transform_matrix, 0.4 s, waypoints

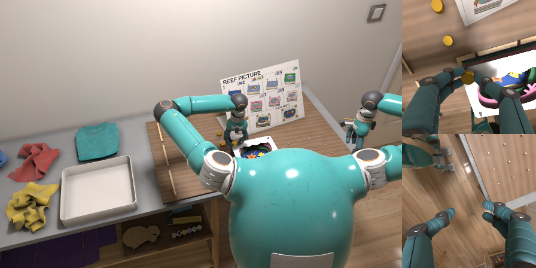R 295 -316 186, -1 1 -100, 99 -13 -1, 49, tips 0 -34 145, 12 32 146, -12 32 146. L 409 145 102, 1 3 -100, -7 -100 -3, 16, tips 0 17 146, 12 -16 146, -12 -16 146. Base. Camera -611 252 1174, 71 3 -71, 1 -100 -4
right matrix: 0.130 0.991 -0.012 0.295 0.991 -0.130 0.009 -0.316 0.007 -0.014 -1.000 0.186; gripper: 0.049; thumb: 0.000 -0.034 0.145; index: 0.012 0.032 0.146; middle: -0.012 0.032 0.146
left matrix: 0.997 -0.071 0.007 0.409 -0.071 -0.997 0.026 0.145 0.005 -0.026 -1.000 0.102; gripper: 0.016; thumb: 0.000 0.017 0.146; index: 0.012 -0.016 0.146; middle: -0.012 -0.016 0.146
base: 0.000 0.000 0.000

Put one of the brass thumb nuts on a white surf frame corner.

right matrix: 0.130 0.991 -0.012 0.295 0.991 -0.130 0.009 -0.316 0.007 -0.013 -1.000 0.187; index: 0.012 0.031 0.147
left matrix: 0.542 -0.840 0.029 0.407 -0.840 -0.542 0.018 0.146 0.001 -0.034 -0.999 0.102; gripper: 0.001; thumb: 0.000 0.004 0.140; index: 0.012 -0.006 0.143; middle: -0.012 -0.006 0.143
